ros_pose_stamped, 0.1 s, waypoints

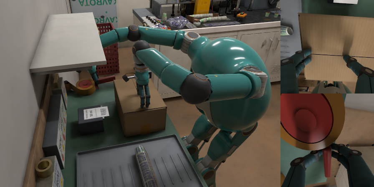R 603 -391 47, -24 -17 -96, 8 -98 16, 16, tips 0 -18 145, 12 16 146, -12 15 146. L 454 22 155, 0 1 -100, -8 -100 -1, 84, tips 0 51 146, 12 -49 146, -12 -50 147. Base. Camera 720 791 727, -27 -79 -56, -95 32 0
right_pose: {position: {x: 0.6029, y: -0.3910, z: 0.0473}, orientation: {x: 0.989, y: 0.029, z: -0.122, w: 0.082}}
right_gripper: {position: 0.0158}
right_thumb: {thumb_x: 0.0000, thumb_y: -0.0175, thumb_z: 0.1447}
right_index: {index_x: 0.0115, index_y: 0.0156, index_z: 0.1463}
right_middle: {middle_x: -0.0115, middle_y: 0.0151, middle_z: 0.1463}
left_pose: {position: {x: 0.4542, y: 0.0223, z: 0.1553}, orientation: {x: -0.999, y: 0.039, z: 0.000, w: 0.004}}
left_gripper: {position: 0.0837}
left_thumb: {thumb_x: 0.0000, thumb_y: 0.0512, thumb_z: 0.1457}
left_index: {index_x: 0.0115, index_y: -0.0489, index_z: 0.1464}
left_middle: {middle_x: -0.0115, middle_y: -0.0502, middle_z: 0.1466}
base: {forward: 0.0000, left: 0.0000, turn_left: 0.000}

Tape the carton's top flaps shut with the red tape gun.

right_pose: {position: {x: 0.5950, y: -0.4084, z: 0.0609}, orientation: {x: 0.969, y: 0.122, z: -0.110, w: 0.185}}
right_gripper: {position: 0.0015}
right_thumb: {thumb_x: 0.0000, thumb_y: 0.0071, thumb_z: 0.1321}
right_index: {index_x: 0.0115, index_y: -0.0050, index_z: 0.1376}
right_middle: {middle_x: -0.0115, middle_y: -0.0059, middle_z: 0.1373}
left_pose: {position: {x: 0.4553, y: 0.0226, z: 0.1455}, orientation: {x: -0.999, y: 0.038, z: 0.001, w: 0.004}}
left_gripper: {position: 0.0694}
left_thumb: {thumb_x: 0.0000, thumb_y: 0.0473, thumb_z: 0.1463}
left_index: {index_x: 0.0115, index_y: -0.0462, index_z: 0.1472}
left_middle: {middle_x: -0.0115, middle_y: -0.0463, middle_z: 0.1476}
base: {forward: -0.0001, left: 0.0001, turn_left: 0.000}
